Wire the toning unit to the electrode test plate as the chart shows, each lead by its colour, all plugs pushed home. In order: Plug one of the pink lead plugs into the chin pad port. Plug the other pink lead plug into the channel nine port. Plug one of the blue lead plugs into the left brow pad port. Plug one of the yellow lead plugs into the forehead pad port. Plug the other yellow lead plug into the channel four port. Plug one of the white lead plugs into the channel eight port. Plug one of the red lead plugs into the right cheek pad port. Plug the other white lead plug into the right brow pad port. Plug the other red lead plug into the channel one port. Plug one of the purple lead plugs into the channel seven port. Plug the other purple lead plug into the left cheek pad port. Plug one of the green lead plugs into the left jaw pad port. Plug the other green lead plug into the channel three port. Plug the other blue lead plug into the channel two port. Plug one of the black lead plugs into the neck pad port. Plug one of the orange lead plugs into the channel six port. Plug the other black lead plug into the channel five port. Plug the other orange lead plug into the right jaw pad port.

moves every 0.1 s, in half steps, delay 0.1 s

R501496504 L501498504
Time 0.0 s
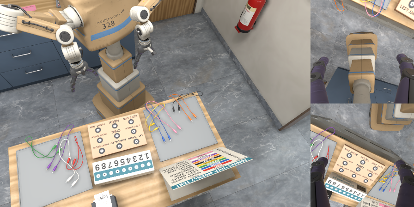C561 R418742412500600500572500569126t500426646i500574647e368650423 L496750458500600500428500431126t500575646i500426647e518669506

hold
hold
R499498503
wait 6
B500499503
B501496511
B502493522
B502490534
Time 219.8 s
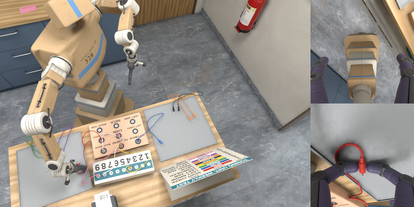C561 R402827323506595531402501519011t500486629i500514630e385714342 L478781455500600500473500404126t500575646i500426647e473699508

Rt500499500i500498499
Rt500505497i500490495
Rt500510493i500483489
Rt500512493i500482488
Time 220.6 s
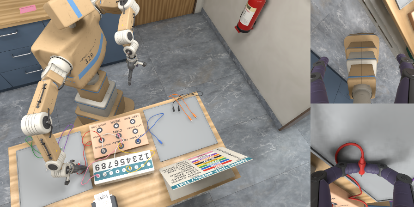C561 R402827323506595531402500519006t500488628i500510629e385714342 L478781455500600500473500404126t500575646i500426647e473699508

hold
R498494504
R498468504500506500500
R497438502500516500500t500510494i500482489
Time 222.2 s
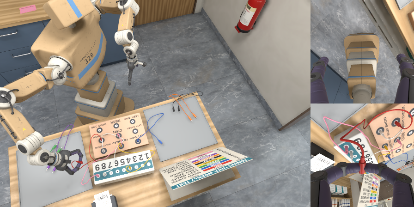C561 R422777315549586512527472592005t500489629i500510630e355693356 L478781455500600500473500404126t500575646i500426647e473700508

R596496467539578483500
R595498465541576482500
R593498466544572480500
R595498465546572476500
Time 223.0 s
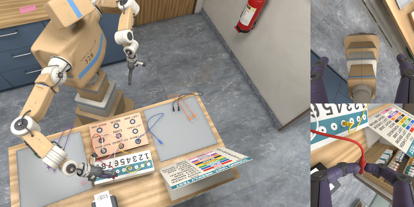C561 R465777299576564495564424489005t500489629i500510630e369727342 L478781455500600500473500404126t500575646i500426647e473699508

R596500527558558468500e538576503
R592498547559556465500e528578510
R586500563562554463500
R576504569564548462500
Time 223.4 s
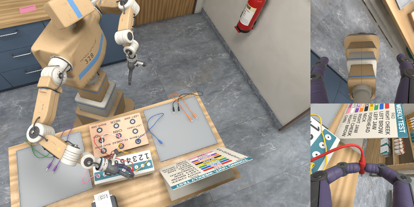C561 R487777305586549486529431434005t500489629i500510630e377744342 L478781455500600500473500404126t500575646i500426647e473699509

R571522570565544461500
R565540564566540458500
R547560548564536459500
R526578531559530462500
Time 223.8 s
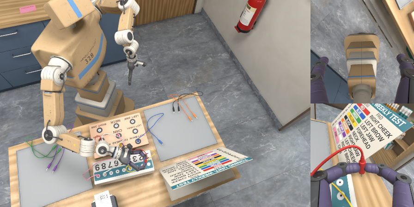C561 R502784318592532478488470405005t500489629i500510630e384765350 L478781455500600500473500404126t500575646i500426647e473699508

R508572516541522472500
R498556508524512482500
R498530504509506492500t500512493i500481488
Rt500511494i500482489
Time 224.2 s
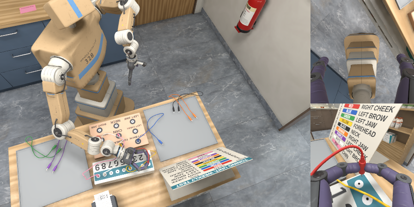C561 R504798320594522473472500404005t500489629i500510630e387782362 L478781455500600500473500404126t500575646i500426647e473699508

Rt500507497i500488494
R498496504t500506497i500489494
Ri500489494
R499504506
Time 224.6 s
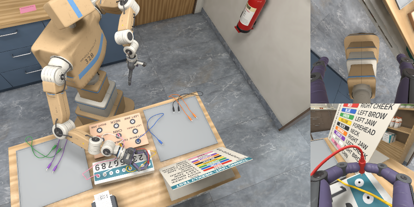C561 R504798320593522472471500404006t500488630i500511630e387782363 L478781455500600500473500404126t500575646i500426647e473699508

R500512507
R501514509
R502514506502500499500
R501510504
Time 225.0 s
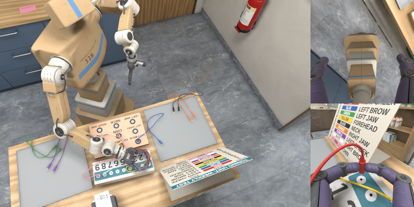C561 R505802321593522472471501404006t500488630i500511630e387783365 L478781455500600500473500404126t500575646i500426647e473699508

R498504504
R497504502
R498504501
R499506503
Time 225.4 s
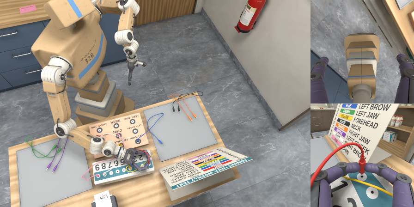C561 R505804321594522472471501404006t500488630i500511630e388784365 L478781455500600500473500404126t500575646i500426647e473699508

R498504504
R498504504t500507496i500488493
Rt500509495i500486492
Rt500510494i500484490
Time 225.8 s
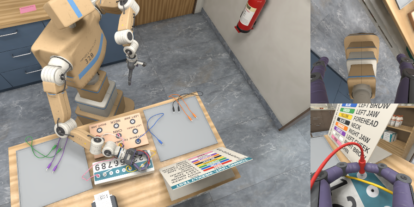C561 R505805321594522472471501404006t500489629i500511630e388785366 L478781455500600500473500404126t500575646i500426647e473699508

Rt500511493i500482488
R498500504t500513492i500479486
R498508504t500514491i500478485
R498518504
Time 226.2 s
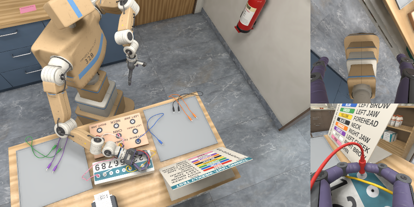C561 R505805321594521472471501404005t500489629i500511630e388785366 L478781455500600500473500404126t500575646i500426647e473700508

R498522504
R498522504
hold
hold
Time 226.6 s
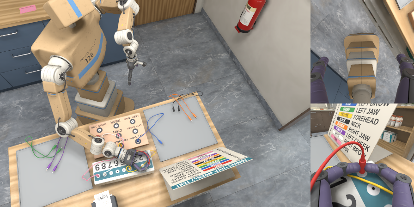C561 R505808321594521472471501404005t500489629i500511630e389785367 L478781455500600500473500404126t500575646i500426647e473700508

R498500504
R498492504
Re497494492
hold
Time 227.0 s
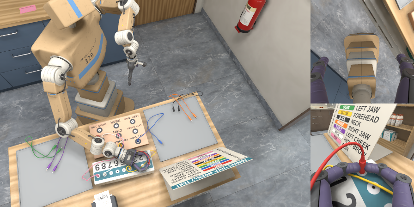C561 R505808321593522472471501404005t500489629i500511630e389785367 L478781455500600500473500404126t500575646i500426647e473700508

Rt500510494i500482489
R498492504t500507496i500487493
Rt500506497i500489494
R498494504t500503498i500493496
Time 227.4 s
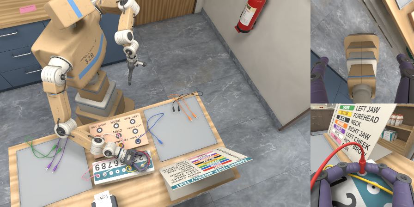C561 R505807321593522472471501404005t500489630i500511631e388785366 L478781455500600500473500404126t500575646i500426647e473699508

R499496503t500497499i500501498
Rt500493501i500506500
Ri500507500
Rt500496501i500506501
Ri500502500
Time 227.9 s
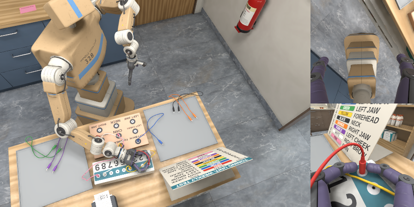C561 R505807322594522472471501404016t500483630i500516630e388785366 L478781455500600500473500404126t500575646i500426647e473699508

hold
R493492504
R489486505
R484474508
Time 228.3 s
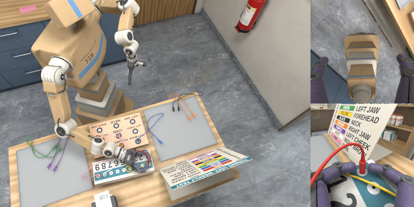C561 R505807322593522472471501404020t500482630i500518631e388785366 L478781455500600500473500404126t500575646i500426647e473700508

R478466510
R470462513
R464460517
R455466523
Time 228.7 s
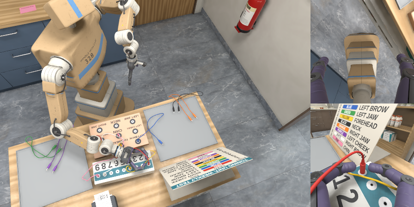C561 R500801323593522472471501404020t500482630i500518631e382784365 L478781455500600500473500404126t500575646i500426647e473700508

R446470524
R446476524
R448480523
R455484519t500501499
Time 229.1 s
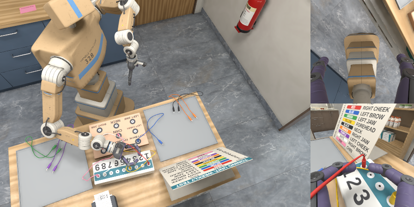C561 R490795328593522472471501404020t500482630i500518631e370783365 L478781455500600500473500404126t500575646i500426647e473700508

R466486514
R480490509
hold
Rt500499500
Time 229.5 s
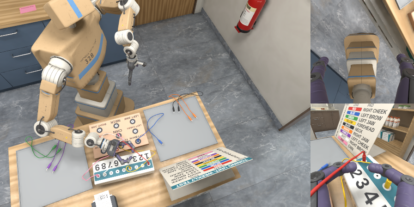C561 R483794330593522472471501404019t500483630i500518631e362781366 L478781455500600500473500404126t500575646i500426647e473700508

hold
R497496502
R492494488491500501500e499488488
R487492470483500504500
R485492460482500505500
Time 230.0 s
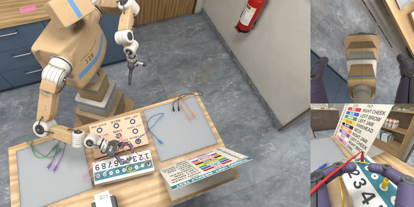C561 R482793328593522471471497404019t500482630i500518631e362781365 L478781455500600500473500404126t500575646i500426647e473699508

R485492460482500505500
R486490461483500504500t500499501
R486490466486500505500
R489490469486500505500
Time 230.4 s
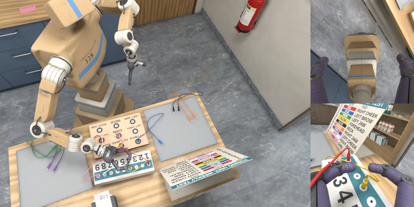C561 R479792319593521469472484406020t500481630i500518631e361777362 L478781455500600500473500404126t500575646i500426647e473699508

R489490469488500503500t500501500
R488488467488500503500
R489488469488500503500
R492492481492500503500
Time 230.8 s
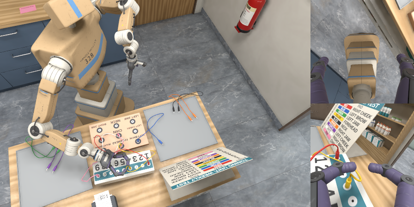C561 R476790311592521467473474407019t500482630i500518631e361773359 L478781455500600500473500404126t500575646i500426647e473700508

hold
hold
hold
R498472504
R498450504501500502500
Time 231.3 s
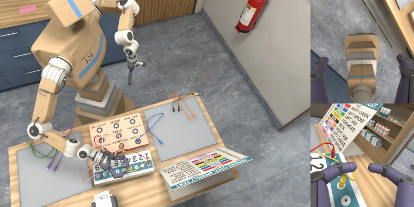C561 R476790310592521467473471408019t500482630i500518631e361772358 L478781455500600500473500404126t500575646i500426647e473700508

R499444503515500512500
R501448502530502526500e516418446
R501452502536504531500e529396439
R501454502534506532500e543396446
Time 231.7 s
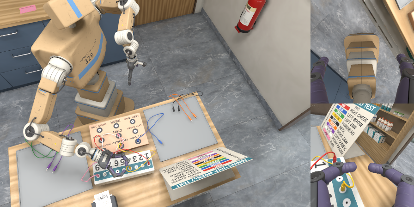C561 R476780310589533469475480405019t500482630i500518631e361762352 L478781455500600500473500404126t500575646i500426647e473700508

R499462503528506527500e546416461
R496468501523506523500e546446476
R493474497521506520500e556480486
R494476502516504516500e558498492
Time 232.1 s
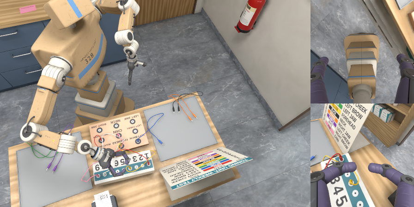C561 R477773309579556475473495404019t500482630i500518631e370746343 L478781455500600500473500404126t500575646i500426647e473699508

Re537500497
R498492508
hold
hold
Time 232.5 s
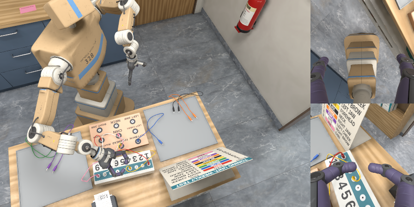C561 R476771309575563478471500404019t500482630i500518631e377745342 L478781455500600500473500404126t500575646i500426647e473700508

hold
hold
R498498504
R496498505
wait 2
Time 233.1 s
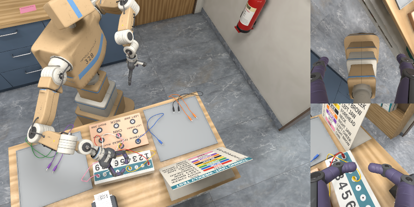C561 R476771310575563478471500404019t500482630i500518631e377745342 L478781455500600500473500404126t500575646i500426647e473700508

hold
B503503492
B509508476
B516514460
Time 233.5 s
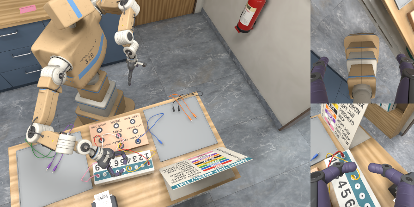C561 R474771309574563476469500405019t500482630i500518631e376745343 L478781454500600500472500404126t500575646i500426647e474700508

B521519447
B523520441
B522520442
B518516452
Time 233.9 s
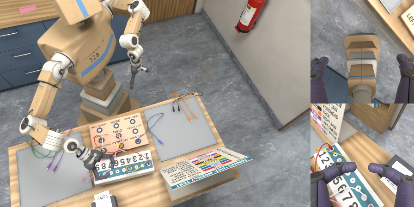C561 R457771304569563465455500411019t500482630i500518631e366745352 L484781446500600500457500410126t500575646i500426647e487700501

B513512466
B506505486
hold
hold
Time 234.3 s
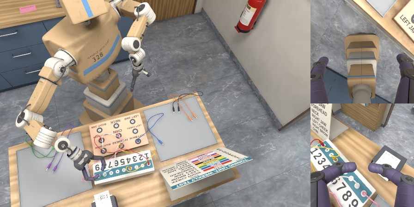C561 R447771302566563459448500415019t500482630i500518631e359745359 L486781442500600500449500414126t500575646i500426647e495699494

hold
hold
R476504511493494519500t500498500i500502500 L501498504
R448512516488488539500
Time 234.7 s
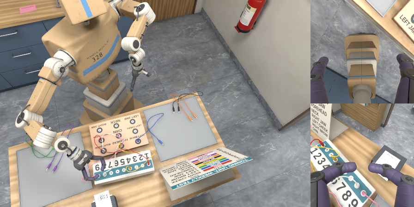C561 R446772302565564459448499415019t500482630i500518631e359745359 L486781442500600500450500414126t500575646i500426647e495700495

R427518520484480552500e489446495
R410524524483472560500e484444498
R400528527484466562500e481452503
R389532529486460565500e475454510
